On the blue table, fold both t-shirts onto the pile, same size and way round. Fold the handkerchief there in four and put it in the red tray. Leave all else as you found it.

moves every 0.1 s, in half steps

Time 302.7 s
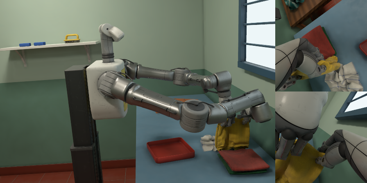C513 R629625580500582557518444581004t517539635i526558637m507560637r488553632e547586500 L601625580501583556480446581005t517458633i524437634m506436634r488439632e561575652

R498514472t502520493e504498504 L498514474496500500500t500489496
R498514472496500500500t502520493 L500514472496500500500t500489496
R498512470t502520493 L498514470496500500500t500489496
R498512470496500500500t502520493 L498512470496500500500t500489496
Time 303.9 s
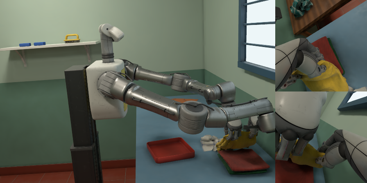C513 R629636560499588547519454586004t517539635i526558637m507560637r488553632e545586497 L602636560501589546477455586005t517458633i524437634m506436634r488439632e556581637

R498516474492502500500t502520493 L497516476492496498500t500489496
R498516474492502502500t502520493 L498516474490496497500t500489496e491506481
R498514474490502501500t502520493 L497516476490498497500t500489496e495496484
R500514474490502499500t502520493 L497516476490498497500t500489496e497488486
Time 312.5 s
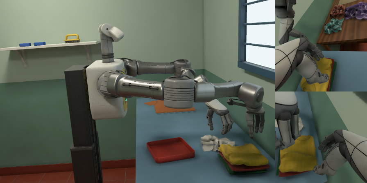C513 R620622534500600500557500582052t513517634i525584635m507584635r488585631e529555475 L585622549499600500436500577052t513483634i524415636m507415635r489415631e563562659

R496496506500500500500 B492521494
B490528492
B487535491
B485541490
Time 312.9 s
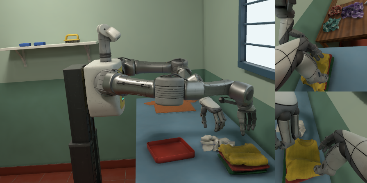C513 R613622543500600500559500581052t513517634i525584635m507584635r488585631e522555484 L579622559499600500438500578052t513483634i524415636m507415635r488415631e560562668

B483548488
B481553486
B479558485
B478561485
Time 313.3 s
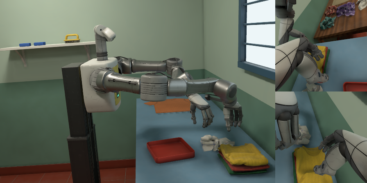C513 R602622559500600500563500578052t513517634i525584635m507584635r488585631e510555503 L568622577499600500441500581052t513483634i524415636m507415635r488415631e554562685

B477564484
B476566483
B475568482
B475569482
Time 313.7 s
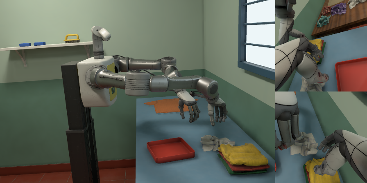C513 R589622580500600500567500575052t513517634i525584635m507584635r488585631e494555528 L557622599499600500445500584052t513483634i524415636m507415635r488415631e548562707

B476568483
B476567483
B477564484
B478562484
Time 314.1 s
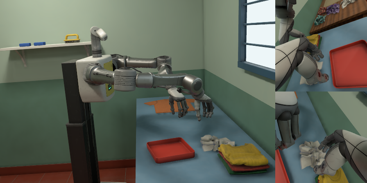C513 R578621601500600500570500571052t513517634i525584635m507584635r488585631e480555554 L546622622499600500450500586052t513483634i524415636m507415635r488415631e543562730

B479558485
B480553486
B482548488
B485543489
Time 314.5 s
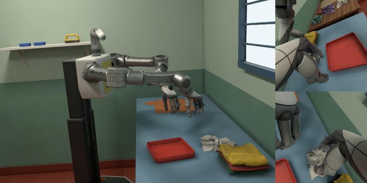C513 R570621618501600500573500568052t513517634i525584635m507584635r488585631e470555576 L539621640500600500453500588052t513483634i524415636m507415635r488415631e540562749

B487536491
B489529493
B492522495
B495514496
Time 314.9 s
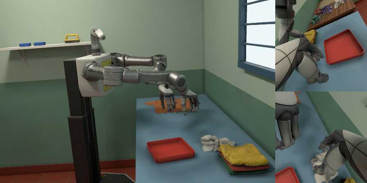C513 R566621627500600500574500567052t513517634i525584635m507584635r488585631e465555589 L535621650499600499455500589052t513483634i524415636m507415635r488415631e538562760

B498506498
hold
hold
hold
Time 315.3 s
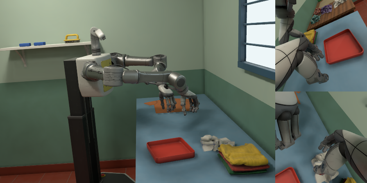C513 R566622626500600500574500567052t513517634i525584635m507584635r488585631e464555590 L535622649499600500455500589052t513483634i524415636m507415635r488415631e538562761

hold
hold
hold
hold
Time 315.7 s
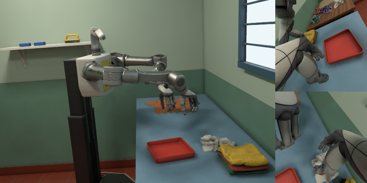C513 R566621627500600500574500567052t513517634i525584635m507584635r488585631e464555590 L535621650499600500455500589052t513483634i524415636m507415635r488415631e538562761

hold
hold
hold
R498494504 L498494504
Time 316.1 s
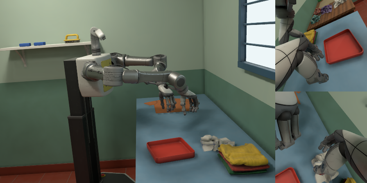C513 R566622627500600500574500567052t513517634i525584635m507584635r488585631e464555590 L535622650499600500455500589052t513483634i524415636m507415635r488415631e538562761

R498482504e506490502 L498484504e498488498
R498466502e506472502 L498468502e498472496
R498452502e508456502 L498452502e498456496
R496446504e506454502 L498446504e500450498
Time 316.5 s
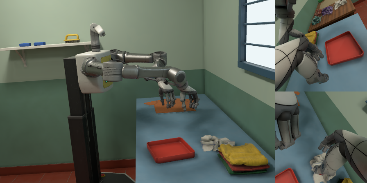C513 R566614627500600500574500567052t513517634i525584635m507584635r488585631e464549590 L535614650499600500455500589052t513483634i524415636m507415635r488415631e538556761

R498444504e506458502 L498444504e500452498
R498452504e508462502 L498452502e498458498
R500464502e508466504 L500464502e498464496
R500482502e510480505 L500482502
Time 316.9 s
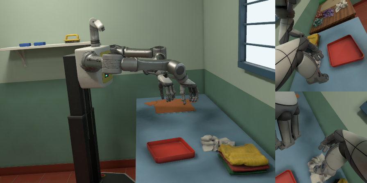C513 R566605627500600500574500567052t513517634i525584635m507584635r488585631e464540590 L535605650499600500455500589052t513483634i524415636m507415635r488415631e538547761

Re510498505
Re506506504 Le498504498
hold
hold
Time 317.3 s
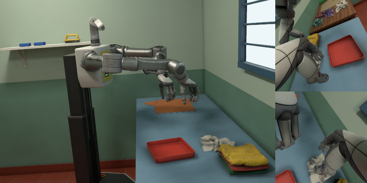C513 R566605627500600500574500567052t513517634i525584635m507584635r488585631e464539590 L536605650499600500455500589052t513483634i524415636m507415635r488415631e538546761

R491500512t500501500i500499500m500499500r500499500 L503502518500498500500t501497500i500501500m500502500r500501500
R491498521500502500500t501505500i500495500m500496500r500495500 L512500533500496500500t501494500i500505500m500505500r500505500
R488498533500504500500m500495500 L523502551500492500500m500505500
R485498543500504500500t501505500i500495500r500495500 L530504566500488500500i500505500m500504500r500505500
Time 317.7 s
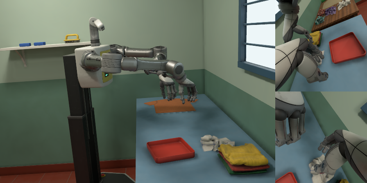C513 R564606631500600500576500565043t514521634i525580635m507580635r488581631e463539590 L539606657500600500451500587042t514478634i524419636m507420635r489419631e540547767

R481500553500506500500i500498500m500499500 L539506580500486500500t500495499e514504567
R478504561500506500500t500508499i500495499m500498500 L543508589500486500500t500499500r500501500e513500579
R478506565500506500500t500499500i500499500m500501500 L545510591500484500500
R478506565500506500500t500499500i500501500m500499500 L545510591502484500500t500502500
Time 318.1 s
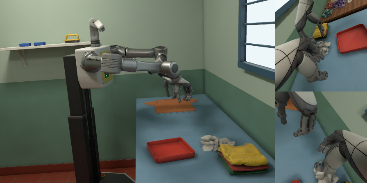C513 R560607644500600500578500562037t514525634i525577635m507579635r488579631e463539589 L548608675500600499442501581039t514476634i524421636m507421635r489421631e542548784

R478506565500508500500 L543508587502484500500t500501500
R478508567500508500500i500501500e514512505 L541512587502484500500
R478508567500506500500e519514509 L541512585500484500500
R480510569500506500500e521520511 L541512583500486500500e496506540
